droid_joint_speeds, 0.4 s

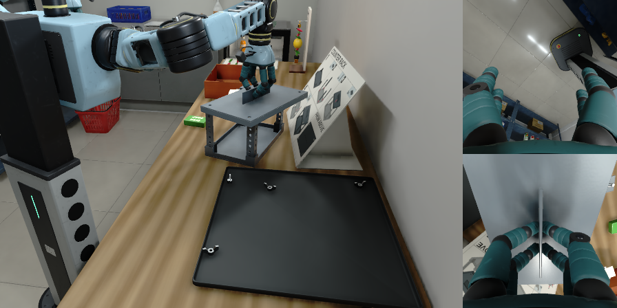R joints 68 120 -58 117 -74 96 101, 268 -507 1079, -1 0 -100, 18 98 0, 0, tips 19 -5 130, 19 7 131, -19 7 130, -19 -6 130. L joints 153 73 -116 127 -55 107 -64, 311 269 1174, 0 0 -100, -48 -88 0, 112, tips 19 66 131, 19 -66 131, -19 -66 131, -19 66 131. Torso joints 714. Base. Camera -597 -903 1404, 76 42 -49, 49 -87 0

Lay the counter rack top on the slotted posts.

[-0.19, -0.71, 0.30, -0.11, -0.18, 0.14, 0.09, 0.99, 0.000, 0.000, 0.000, 0.000, 0.000, 0.000, 0.000, 0.000, 0.000, 0.000, 0.000, 0.000, 0.01, 0.00, 0.00, 0.01, 0.00, 0.00, 0.00, 0.00, 0.000, 0.000, 0.000, 0.000, 0.000, 0.000, 0.000, 0.000, 0.000, 0.000, 0.000, 0.000, 0.000, 0.000, 0.000, 0.000]
